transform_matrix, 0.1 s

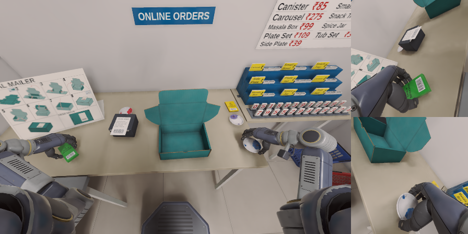R 402 -374 905, 1 1 -100, 83 56 1, 77, tips 15 4 124, 22 95 126, 4 96 125, -13 91 121, -27 92 108. L 374 509 906, 7 8 -99, -84 55 -2, 46, tips 16 -16 124, 21 -75 125, 4 -78 125, -13 -75 121, -27 -72 109. Base. Head 0 50. Camera 109 0 1471, 64 0 -77, 0 -100 0
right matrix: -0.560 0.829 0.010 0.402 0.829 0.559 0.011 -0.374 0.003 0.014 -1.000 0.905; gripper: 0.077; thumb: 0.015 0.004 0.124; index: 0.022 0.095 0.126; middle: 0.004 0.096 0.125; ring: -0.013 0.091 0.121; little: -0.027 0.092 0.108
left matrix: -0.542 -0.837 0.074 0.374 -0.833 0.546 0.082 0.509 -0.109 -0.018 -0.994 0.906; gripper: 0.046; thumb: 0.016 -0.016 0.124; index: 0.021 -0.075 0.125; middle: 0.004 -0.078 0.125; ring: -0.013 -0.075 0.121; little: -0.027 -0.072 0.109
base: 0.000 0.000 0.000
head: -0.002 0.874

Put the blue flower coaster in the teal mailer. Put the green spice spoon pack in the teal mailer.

right matrix: -0.560 0.829 0.010 0.401 0.829 0.559 0.011 -0.375 0.003 0.015 -1.000 0.905; gripper: 0.062; thumb: 0.015 0.016 0.124; index: 0.021 0.089 0.127; middle: 0.004 0.092 0.125; ring: -0.012 0.089 0.121; little: -0.028 0.093 0.108
left matrix: -0.571 -0.818 0.076 0.375 -0.814 0.575 0.079 0.503 -0.109 -0.017 -0.994 0.928; gripper: 0.031; thumb: 0.016 -0.028 0.122; index: 0.020 -0.067 0.124; middle: 0.004 -0.074 0.124; ring: -0.013 -0.074 0.121
